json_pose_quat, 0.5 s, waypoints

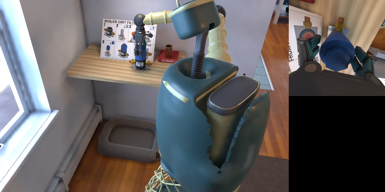R 753 -350 131, 0 0 -100, -48 88 0, 95. Base. Camera -448 789 987, 57 -56 -60, -70 -71 0
{"arm": {"position": [0.753, -0.350, 0.131], "rotation": [0.001, -0.249, 0.969, 0.000], "gripper": 0.095}, "base": [0.000, 0.000, 0.000]}

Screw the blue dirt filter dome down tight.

{"arm": {"position": [0.753, -0.350, 0.132], "rotation": [-0.001, -0.263, 0.965, -0.003], "gripper": 0.048}}
